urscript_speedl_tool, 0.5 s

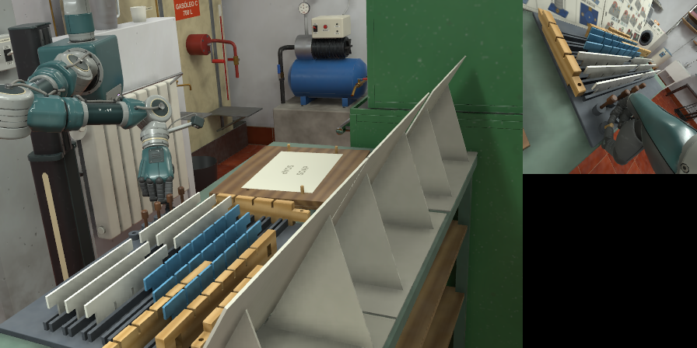R -249 523 1287, 0 100 1, 12 0 -99, 0, tips 18 36 106, 19 55 108, 6 44 67, -10 40 59, -21 40 54. Base. Camera 551, -2 34 94, 100 7 0

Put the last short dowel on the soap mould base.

speedl(in_tool([0.002, -0.001, -0.001, 0.00, 0.00, 0.00]), a=5)
rq_move(254)
set_thumb([0.000, 0.000, 0.000])
set_index([0.000, 0.000, 0.000])
set_middle([0.000, 0.001, -0.003])
set_ring([-0.002, 0.003, -0.002])
set_little([-0.001, 0.002, -0.002])
set_base([0.000, 0.000, 0.000])
